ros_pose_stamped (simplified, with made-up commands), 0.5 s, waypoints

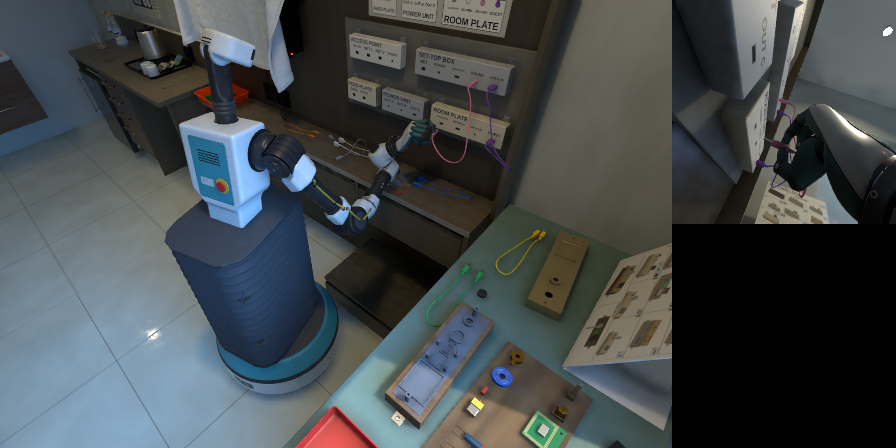R 496 -505 988, 15 -99 1, -2 1 100, 0, tips 18 35 106, 19 54 108, 6 45 62, -10 43 56, -22 42 51. Base. Camera -644 -772 1643, 62 39 -68, 47 -88 -7
pose: {position: {x: 0.4957, y: -0.5053, z: 0.9880}, orientation: {x: 0.702, y: 0.049, z: 0.061, w: 0.708}}
gripper: {position: 0.0000}
thumb: {thumb_x: 0.0178, thumb_y: 0.0353, thumb_z: 0.1062}
index: {index_x: 0.0187, index_y: 0.0543, index_z: 0.1083}
middle: {middle_x: 0.0064, middle_y: 0.0453, middle_z: 0.0622}
ring: {ring_x: -0.0101, ring_y: 0.0434, ring_z: 0.0558}
little: {little_x: -0.0220, little_y: 0.0423, little_z: 0.0507}
base: {forward: 0.0000, left: 0.0000, turn_left: 0.000}

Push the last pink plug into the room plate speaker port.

pose: {position: {x: 0.4747, y: -0.5986, z: 0.9976}, orientation: {x: 0.703, y: 0.049, z: 0.060, w: 0.707}}
thumb: {thumb_x: 0.0199, thumb_y: 0.0509, thumb_z: 0.0967}
index: {index_x: 0.0226, index_y: 0.0393, index_z: 0.0975}
middle: {middle_x: 0.0064, middle_y: 0.0444, middle_z: 0.0631}
ring: {ring_x: -0.0102, ring_y: 0.0435, ring_z: 0.0564}
little: {little_x: -0.0216, little_y: 0.0423, little_z: 0.0507}
base: {forward: 0.0002, left: 0.0004, turn_left: 0.000}
